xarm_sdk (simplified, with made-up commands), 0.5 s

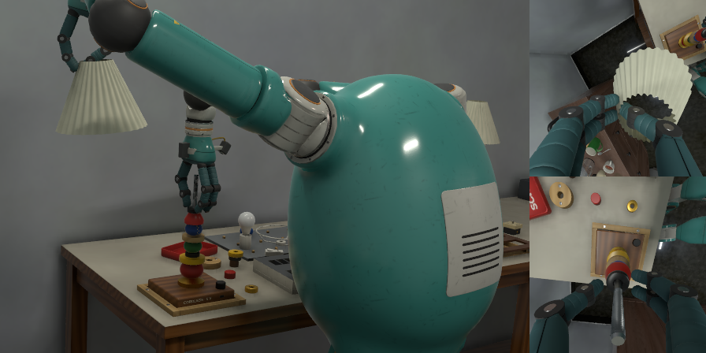R 371 149 212, 0 0 -100, -100 1 0, 36, tips 0 -27 145, 12 26 147, -12 26 146. L 391 423 502, 13 17 -98, -61 -76 -22, 0, tips 0 9 145, 12 -6 146, -12 -6 146. Base. Camera -885 1181 601, 70 -69 -19, -69 -72 7
right.set_servo_cartesian([370.5, 149.2, 212.0, -179.8, 0.1, -90.4])
right.set_gripper_position(240)
right.move_thumb(0.0, -27.0, 145.3)
right.move_index(11.5, 25.5, 146.5)
right.move_middle(-11.5, 25.7, 146.2)
left.set_servo_cartesian([390.6, 423.5, 501.8, -167.6, 0.4, -38.7])
left.set_gripper_position(0)
left.move_thumb(0.0, 8.9, 144.9)
left.move_index(11.5, -5.9, 146.3)
left.move_middle(-11.5, -5.6, 146.5)
base.move(0.0, 0.0, 0.0)

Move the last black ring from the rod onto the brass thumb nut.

right.set_servo_cartesian([370.9, 149.4, 204.1, -179.6, 0.3, -90.5])
right.set_gripper_position(210)
right.move_thumb(0.0, -23.0, 145.3)
right.move_index(11.5, 21.5, 146.5)
right.move_middle(-11.5, 22.7, 146.2)
left.set_servo_cartesian([390.5, 423.7, 502.2, -167.6, 0.3, -38.7])
left.move_thumb(0.0, 1.9, 141.6)
left.move_index(11.5, -0.4, 144.0)
left.move_middle(-11.5, -0.4, 144.3)
base.move(-0.1, -0.1, 0.0)
